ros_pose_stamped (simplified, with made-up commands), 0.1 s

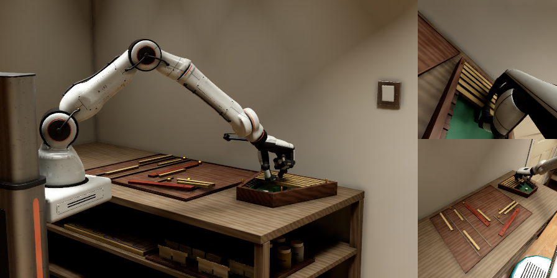R 641 -518 876, 13 -19 -97, 95 -25 17, 7, tips 25 47 155, 25 87 157, 9 63 93, -14 59 83, -31 58 75. Base. Camera -1354 -1314 1414, 86 47 -18, 48 -88 0
pose: {position: {x: 0.6407, y: -0.5175, z: 0.8763}, orientation: {x: 0.789, y: 0.604, z: -0.009, w: 0.115}}
gripper: {position: 0.0067}
thumb: {thumb_x: 0.0252, thumb_y: 0.0470, thumb_z: 0.1548}
index: {index_x: 0.0253, index_y: 0.0869, index_z: 0.1574}
middle: {middle_x: 0.0093, middle_y: 0.0632, middle_z: 0.0933}
ring: {ring_x: -0.0139, ring_y: 0.0595, ring_z: 0.0831}
little: {little_x: -0.0313, little_y: 0.0582, little_z: 0.0755}
base: {forward: 0.0000, left: 0.0000, turn_left: 0.000}

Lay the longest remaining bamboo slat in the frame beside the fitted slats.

pose: {position: {x: 0.6479, y: -0.5137, z: 0.8918}, orientation: {x: 0.800, y: 0.590, z: -0.010, w: 0.110}}
gripper: {position: 0.0059}
thumb: {thumb_x: 0.0253, thumb_y: 0.0477, thumb_z: 0.1541}
index: {index_x: 0.0253, index_y: 0.0859, index_z: 0.1564}
middle: {middle_x: 0.0093, middle_y: 0.0632, middle_z: 0.1013}
ring: {ring_x: -0.0139, ring_y: 0.0587, ring_z: 0.0856}
little: {little_x: -0.0302, little_y: 0.0562, little_z: 0.0825}
